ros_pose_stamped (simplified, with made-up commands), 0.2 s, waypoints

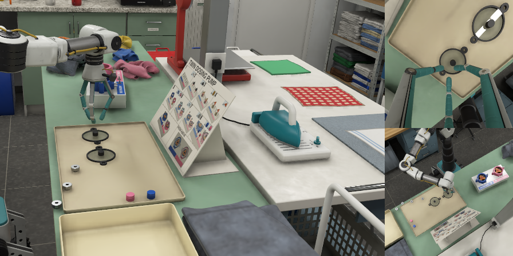R 456 -353 69, 0 0 -100, -100 -7 0, 31, tips 0 -22 200, 19 11 200, -19 11 200. Base. Camera 61 -1924 752, 41 82 -40, 91 -42 7
pose: {position: {x: 0.4561, y: -0.3525, z: 0.0685}, orientation: {x: -0.733, y: 0.681, z: 0.001, w: 0.000}}
gripper: {position: 0.0308}
thumb: {thumb_x: 0.0000, thumb_y: -0.0217, thumb_z: 0.1997}
index: {index_x: 0.0187, index_y: 0.0112, index_z: 0.1998}
middle: {middle_x: -0.0189, middle_y: 0.0112, middle_z: 0.1996}
base: {forward: 0.0000, left: 0.0000, turn_left: 0.000}

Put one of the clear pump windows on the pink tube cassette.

pose: {position: {x: 0.4505, y: -0.3705, z: 0.0401}, orientation: {x: -0.693, y: 0.721, z: 0.002, w: 0.001}}
gripper: {position: 0.0306}
thumb: {thumb_x: 0.0000, thumb_y: -0.0216, thumb_z: 0.1997}
index: {index_x: 0.0186, index_y: 0.0113, index_z: 0.1999}
middle: {middle_x: -0.0188, middle_y: 0.0112, middle_z: 0.1997}
base: {forward: 0.0000, left: 0.0001, turn_left: 0.000}
